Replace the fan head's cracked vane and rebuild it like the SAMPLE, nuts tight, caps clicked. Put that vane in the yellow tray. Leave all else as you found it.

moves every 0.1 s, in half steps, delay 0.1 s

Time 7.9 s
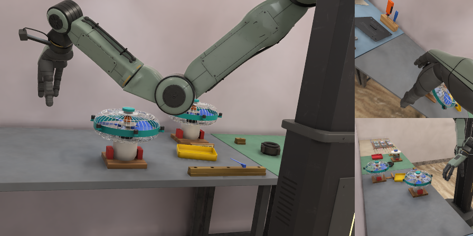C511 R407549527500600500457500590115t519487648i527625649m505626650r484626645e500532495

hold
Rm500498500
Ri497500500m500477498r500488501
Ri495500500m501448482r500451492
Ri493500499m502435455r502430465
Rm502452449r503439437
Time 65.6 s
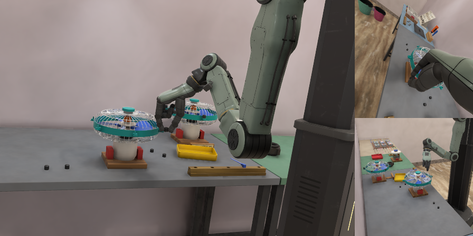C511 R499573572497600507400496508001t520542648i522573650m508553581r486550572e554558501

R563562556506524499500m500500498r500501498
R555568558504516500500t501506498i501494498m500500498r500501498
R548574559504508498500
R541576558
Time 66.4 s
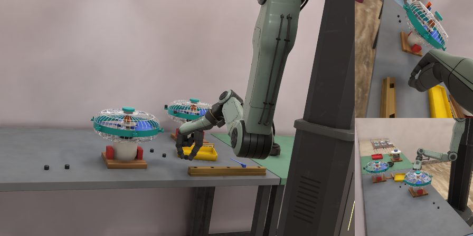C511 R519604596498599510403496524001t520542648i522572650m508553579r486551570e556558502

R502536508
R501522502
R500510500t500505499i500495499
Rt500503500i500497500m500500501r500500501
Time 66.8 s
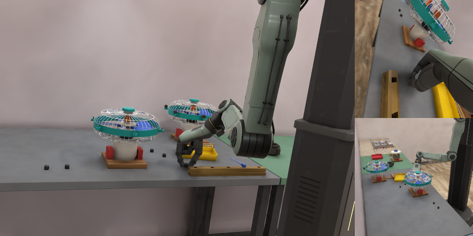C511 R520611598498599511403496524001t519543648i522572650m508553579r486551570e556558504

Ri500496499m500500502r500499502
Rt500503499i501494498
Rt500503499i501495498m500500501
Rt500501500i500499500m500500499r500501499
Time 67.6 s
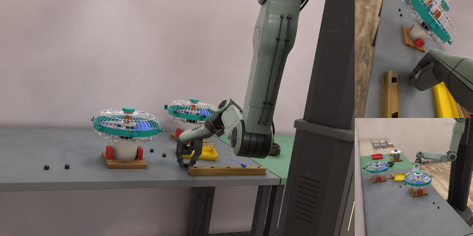C511 R520611598499599511403496524002t519543649i521574651m509553579r486551570e556558503

Rt500495500i499503500
R500502500t500489500i499507499m500500502r500499503
R500498500t500486500i499508499m500498504r500498505
R500486500500502500500t500486501i499504500m500497505r500498507
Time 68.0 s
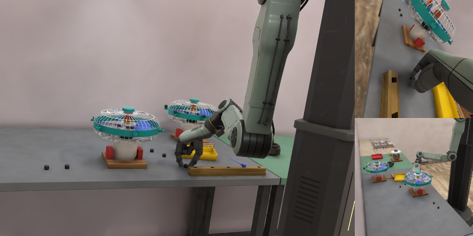C511 R520611598499599511403496524009t519538648i520579650m509553580r486550572e556558503

R496470502498504501500t500493500m500498505r500499506
R491456504498508501500t500501500m499500503
R485448510498512501500m499500503r500500502
R485458510498512501500i500499500m500501502
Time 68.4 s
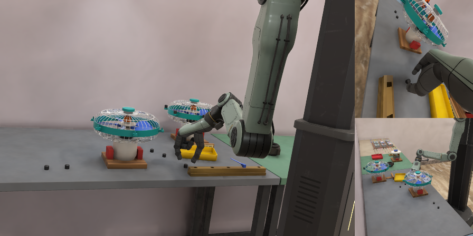C511 R519605598499599510404496527019t519528648i520582650m508550585r486549578e556558504

R488472508498508501500t500502500m500501502
R495486503498504501500m500501502r500500501
Rm500501502
Rm500501502
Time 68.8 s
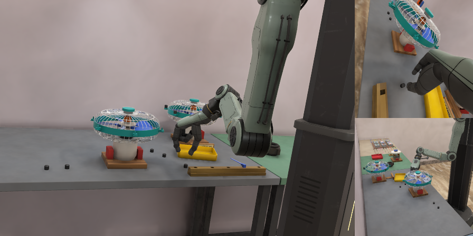C511 R517598600499600509406496533016t520532648i520581650m508551589r486549580e555558505

hold
R500500500
Rt500495501i500506501m499501505
Rt499482503i501520503m498506526
Rt500467501i505531501m497532550
Rt500462498i509534498m500560553
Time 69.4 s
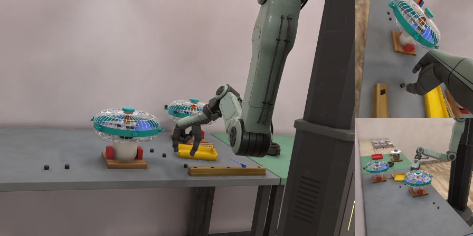C511 R517598600499600509406496533034t519521651i521595653m506553606r486549580e555558505

Rt501472496i507524496m502561533
Ri506514497m502545510
Rm501521501
Ri502503499m500509500
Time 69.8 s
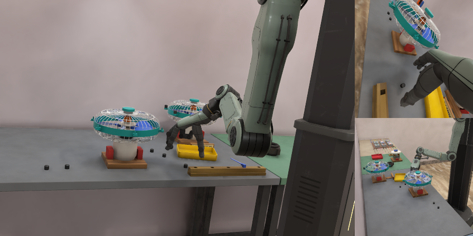C511 R517598600499600509406496533111t520489648i529622650m508616650r486549580e555558505

Rm500503500
hold
R500494500500502500500t500508502i500496501m500498500
R500478500499506498500t500511502i500492501m500494500
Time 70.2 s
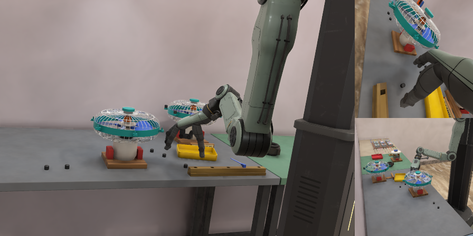C511 R517598600499600509406496533115t520487647i531625649m508625650r486549580e555558505

R497456499497510499500t500514501i500490500m500491500
R491432500496516502500t500512500i500490500m500490500
R485418501496522502500t499510500i500490500m500489500
R476410501496526500500t499509500i500490500m500489500
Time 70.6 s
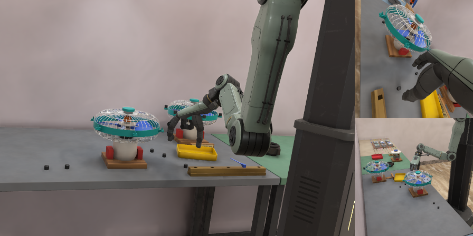C511 R516586599499600507410496543091t520503649i531612650m508615650r486549580e555558506

R466410499494528501500t500507500i500489500m500489500
R452416497494528501500t500505500i500496500m500495500
R440424495494526501500t500503500i500496500m500495500
R429432494494526501500t500500499i500499500m500499500
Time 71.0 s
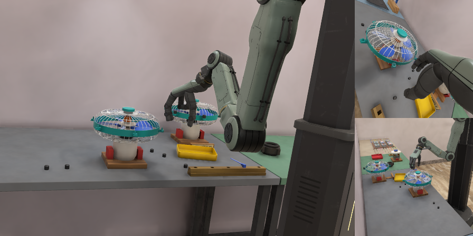C511 R507567599500600503421498561073t519511649i531602650m508604650r486549580e552557511

R420444494494522501500t500504500i500497500m500497500r500500497
R412456493496512502500t501500500i500499500r500499500
R408466493498506501500t500502501i500499500
R405476492t500499500m500498500
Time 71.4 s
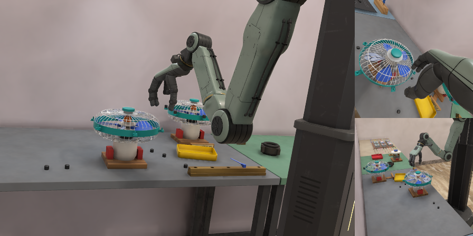C511 R489556597500600500430500571068t520513649i530600650m508601650r486548579e544554520

R405484492
R410494492r500501500
R421502492
R446510495
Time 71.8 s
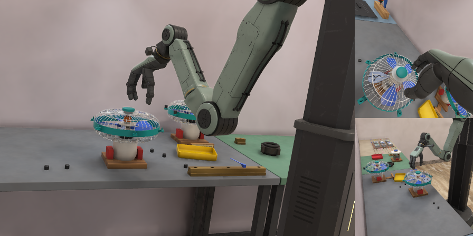C511 R468553595501600499430501572068t520513649i530600650m508600650r486548580e533551525

R472514498
R491508500
hold
R500500500
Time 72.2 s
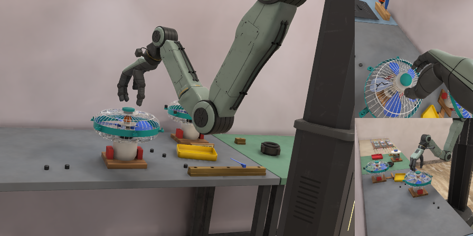C511 R462555595500600499430501572068t520513649i530600650m508600650r486549580e530550525

hold
hold
R498516496
R494532492503500501500t500502500i500499500m500498500
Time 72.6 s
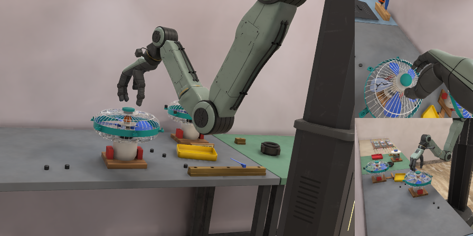C511 R462555595500600499430500572068t520513649i530600650m508600650r486549580e530550524

R493536490t500505500i500495500m500495500
R492530493
R496518495500498500500t500505500i500495500m500495500
Rt500504500i500495500m500495500
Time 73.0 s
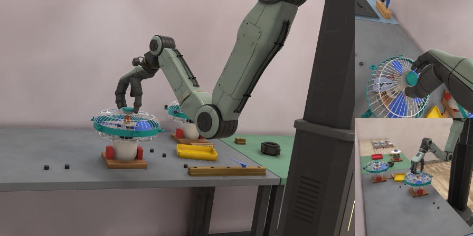C511 R461562593500600500430500572060t520517649i530595650m508595650r486549580e532552520

Rt500504500i500495500m500495500
Rt500504500i500495500m500495500
Rt500504500i500494500m501495500
Rt500504500i500494500m501495500
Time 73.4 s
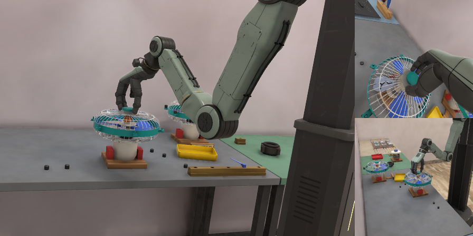C511 R461563593500600500430500571049t520521649i530590650m508589650r486549580e533552520

Rt500504500i500494500m500495500
Rt500504500i500494500m500499500
R500500500t500504500i500499500
Rt499504500
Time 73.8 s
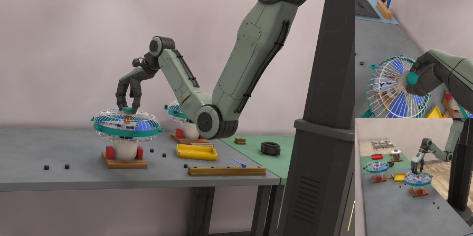C511 R460562593500600500430499571040t520525649i531584651m508586650r486549580e533552520

Rt500505499i500495499m500496499
Rt501514497i499489498m500491497r500500497
R500498500t501517496i499488497m499489497
R500486500r500500496
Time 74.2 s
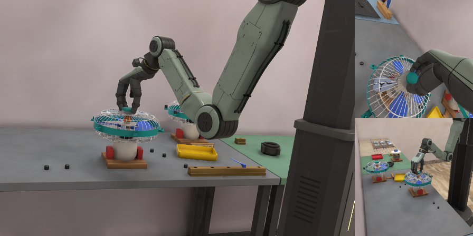C511 R461562593500600500430500571037t520527649i531583650m508585650r486549578e533552520

R500470500t501517496i499488497r500500497
R502458499t502521495m500490497r500500497
R500456500t502518496i499490498m500492498r500500497
R500460500t502521495i498488497m500490497r500501497
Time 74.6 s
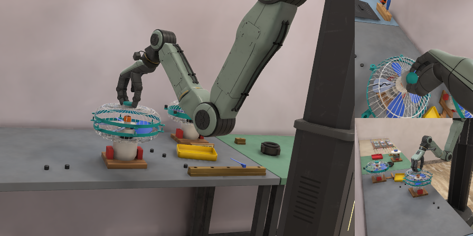C511 R461556593500600501430499571037t520527649i531582650m508584650r486549574e531551522

R500470500t502523494i498487497m500489496r500501497
R500482500t502526493i498486496m500488496r500501497
Rr500501497
Rr500501497
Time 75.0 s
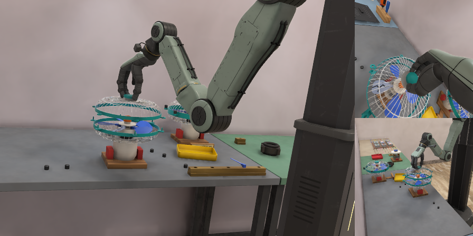C511 R461550593500600501430499571036t520527649i531582650m508583650r486550570e528549525

Rt503526493
R497498499
R484486499
R464474499
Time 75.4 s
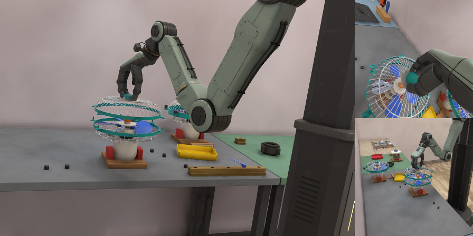C511 R460550593500600500430500571036t520527649i531582650m508583650r486551568e528549525

R438468501
R414468501
R401472501
R397478498
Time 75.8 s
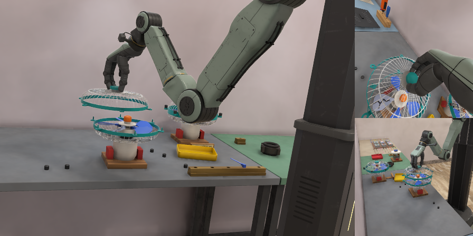C511 R445544593500600500430500571036t520527649i531582650m508583650r486551568e518544530

R397484498
R395492499
R395504499
R398516500
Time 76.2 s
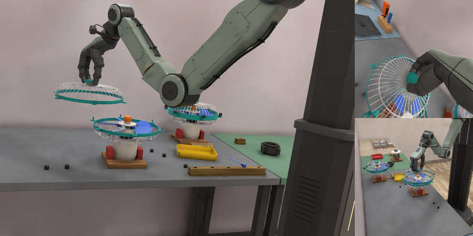C511 R424541593501600500430501571036t520527649i531582650m508583650r486551568e504534533

R402532500
R409546499
R420564499
R433578499501502502500
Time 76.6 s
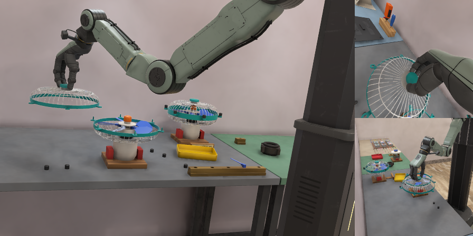C511 R400549593501600500430501571036t520527649i531582650m508583650r486551568e493525533

R447588501
R459594502
R471602500
R479602499
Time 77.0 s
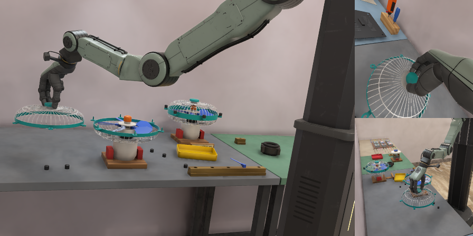C511 R389569593501600499430501572036t520527649i531582650m508583650r486551568e487520532

R487592500
R494580501
R496572502
R499562503
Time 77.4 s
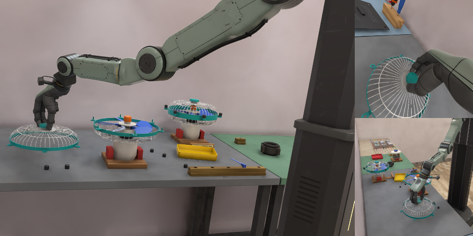C511 R386587593501600500430501572036t520527649i531582650m508583650r486551568e484517533

R501548502
R501534502
R501520502
hold
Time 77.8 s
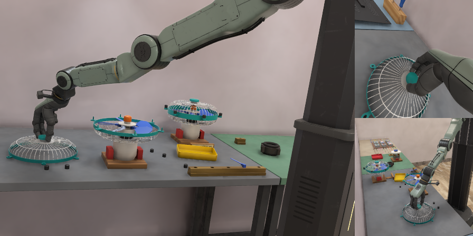C511 R386598593500600500430500572036t520527649i531582650m508583650r486551568e480509536

hold
hold
hold
R502502499t502516497i499491498m500493498r500501500
Rt500503500i500499500m500499500r500501500
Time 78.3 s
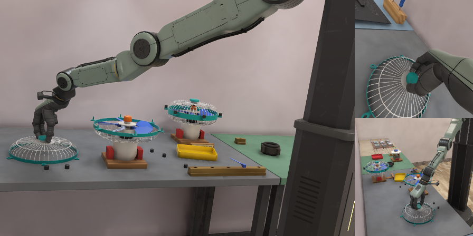C511 R386599593500600500430500572036t520527649i531582650m508583650r486551568e479507536

Rt500499500i500501500m500501500r500499500
Rr500499500
R500502500t500499500i500501500m500501500
R500500500
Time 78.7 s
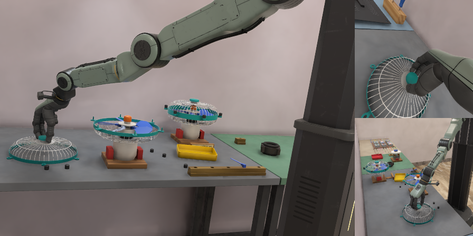C511 R386599593500600500430500572040t520525649i531584650m509585650r486551568e480508536

Rt500496500i500504500m500504500
R500496500t500493500i499510500m500508500r500499505
R500482500t500490500i499512500m500511500r500499506
R502468499t500490500i499512500m500511500r500499507
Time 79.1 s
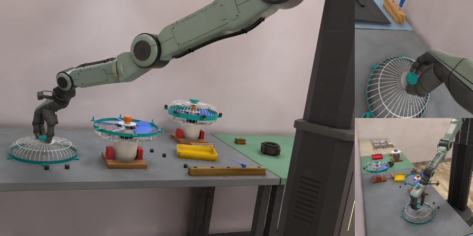C511 R386598593500600500430500572048t520522649i531588650m509589650r486550569e480509536

R507458501500502500500t500494500r500499507
R515456499500504500500i500503500
R518456500500504500500r500499504
R522456500500504500500t500504500i500499500m500498500r500500502
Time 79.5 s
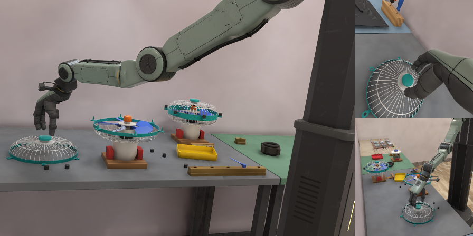C511 R388590593500600500431500573068t520513649i530600650m509600650r486549578e486518533

R534454501500504500500t500506500i500495500m500494500
R547456500499506498500t500509500i500492500m500491500
R555456500499506498500t500504500i500490500m500494500
R569456500499506498500t500503500i500495500m500494500
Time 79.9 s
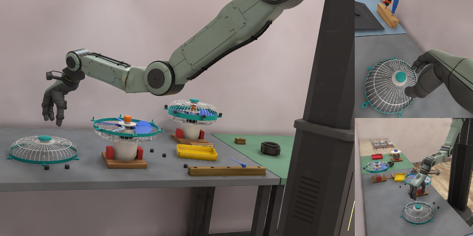C511 R395580593500600500434499575058t520518649i530595650m509595650r486548580e493527530

R578460500499508498500t500503500i500496500
R585464501499510498500t500499500m500499500
R591468501499510498500t500506499i500495499m500497499r500500499
R597472502499510498500t500502500i500500499m499500500r501500500
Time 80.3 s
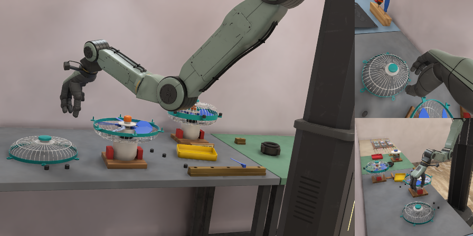C511 R412571593499600501439499579048t520522649i530589650m509589650r486548580e504537527

R597476502499510498500i500501500
R597480502499510498500m500501500
R598484502499510498500
R598486502498508496500r499500500
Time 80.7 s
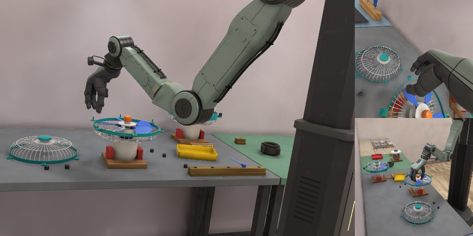C511 R433565593499600501445499583046t520524649i530589650m508589650r487548580e516545523

R598488502498508496500
R592494502499508498500
R582500500499506498500
R559508503499504498500
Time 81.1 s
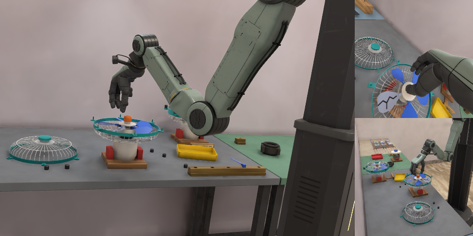C511 R454562593499600501450499587046t520524649i530589650m508589650r486548580e527551520

R535512503499504498500
R514508502
hold
hold
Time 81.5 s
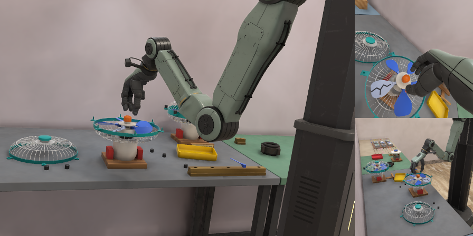C511 R464563594499600500452500588046t520524649i530589650m508589650r486548580e533553517

hold
R495518498
R488534497t500503500i500498500m500499500
R488538497t500506500i500495500m500495500
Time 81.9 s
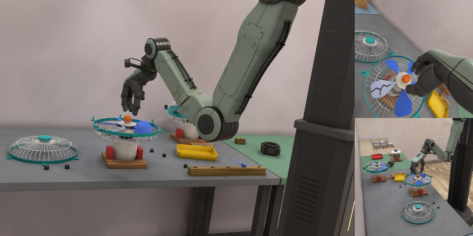C511 R463565594500600500452500588046t520524649i530589650m508589650r486548580e533553517

R488530499i500495500
R493518499t500505500i500494500m500495500
Rt500505500i500494500m500495500
Rt500505500i500494500m500495500
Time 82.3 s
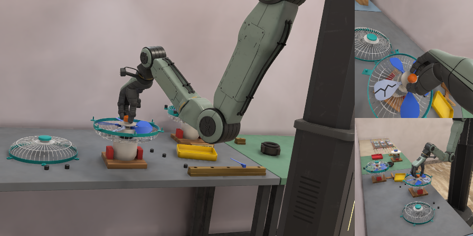C511 R461571593500600500452500588036t520529649i530584650m508584650r486548580e533553515

Rt499505500i500494500m500495500
Rt499505500i500494500m500495500
Rt500505500i500494500m500495500
Rt500500499i500500499m500495500
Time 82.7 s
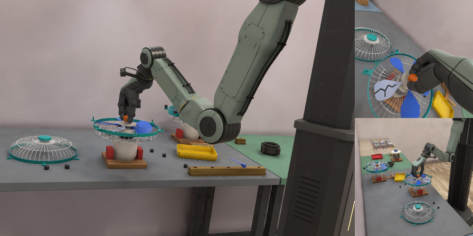C511 R461571593500600500452500588023t519535649i531577650m508578650r486548580e534553515

Rt501508498i499495499m500497499
Rt502523493i498488496m499491496r500500497
Rt503529490i498484495m499489494r500500496
R500500500500494500500m499489495
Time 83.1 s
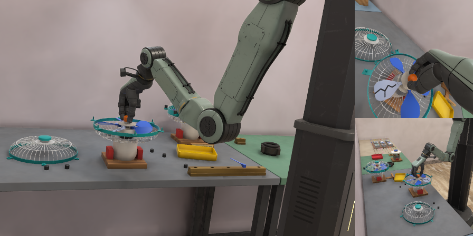C511 R461571593500600500452500588020t519536649i531575650m508576650r486548579e534553515

R500500500500470500500t503527490i498484495m500488495r500500497
R500498500500444500500t504531488i497484494m500486494r500500497
R501498502500430500500t504533487i496483494m500484493r500500497
R500500500498426501500t504537484i496481493m499482492r500501497
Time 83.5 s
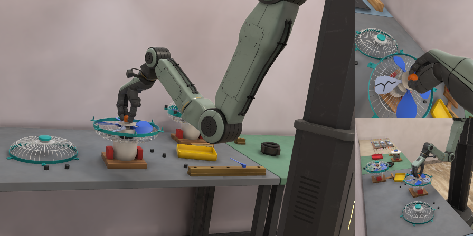C511 R461572593500600500434500575017t520538648i532573650m508575649r486548575e535553516

R498500501498424501500m499483492r500501497
R498500501500422500500r500501497
R498498501500444500500r500501497
hold
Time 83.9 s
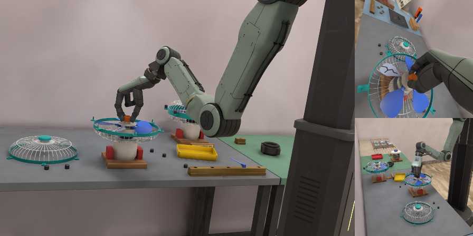C511 R461572593500600500403500526016t521538648i531573650m507574649r486550571e535551525

hold
R497498499500500500500t502534486i497483493m500486493r500501499
Rt500516495i498492497m500493497
R491500500t500499500i499500500m500499500r500500501
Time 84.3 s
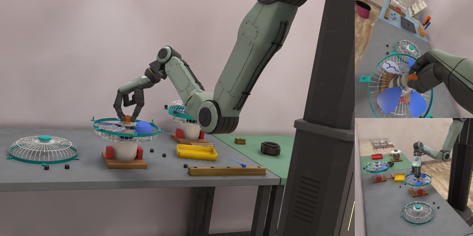C511 R461572593500600500401500516016t521538648i531573650m507574649r486550569e534550527

R485498501i500501500m500501500r500499501
R481498502t500501500
R476500505t500503499i501502500m500502500
R472502516500502500500t501505498i500503500m500503500
